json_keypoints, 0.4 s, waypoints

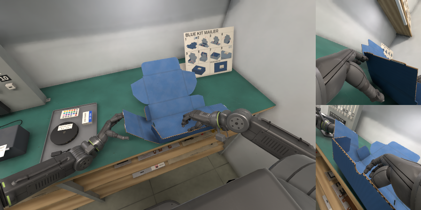R 377 -250 877, 12 38 -92, 87 41 28, 17, tips 11 25 106, 20 54 104, 1 55 104, -11 52 102, -24 55 92. L 471 -9 879, -9 -98 -17, -96 13 -24, 81, tips 13 14 101, 17 -87 105, 4 -93 103, -11 -92 101, -24 -91 84. Base. Head -20 50. Camera 125 -27 1398, 60 -22 -77, -34 -94 0
{"right": {"points": [363.2, -295.8, 987.6, 361.4, -257.9, 872.3, 393.2, -242.8, 882.6], "thumb": [11.2, 25.2, 106.1], "index": [20.0, 54.0, 104.2], "middle": [0.5, 55.1, 103.8], "ring": [-10.6, 52.2, 102.1], "little": [-23.5, 55.2, 91.7]}, "left": {"points": [481.8, 108.9, 899.6, 422.7, -2.5, 867.3, 519.5, -15.4, 891.5], "thumb": [12.9, 13.6, 101.2], "index": [17.4, -87.3, 104.8], "middle": [3.6, -92.7, 103.3], "ring": [-10.5, -92.4, 100.8], "little": [-23.9, -90.6, 83.9]}, "base": [0.0, 0.0, 0.000], "head": [-0.348, 0.873]}

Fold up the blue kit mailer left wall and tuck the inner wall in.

{"right": {"points": [306.5, -346.6, 996.4, 305.7, -272.7, 899.6, 342.9, -262.1, 916.5], "thumb": [12.3, 20.7, 104.4], "index": [18.4, 57.8, 104.5], "middle": [1.1, 58.3, 104.3], "ring": [-10.5, 58.5, 102.0], "little": [-23.5, 60.2, 91.8]}, "left": {"points": [508.4, 101.2, 893.3, 462.6, -14.4, 877.2, 534.0, -21.4, 887.6], "thumb": [12.9, -13.7, 105.3], "index": [17.2, -75.2, 107.3], "middle": [3.7, -84.2, 105.3], "ring": [-10.5, -90.9, 101.5], "little": [-23.8, -89.7, 84.8]}, "base": [0.1, 0.2, 0.000]}
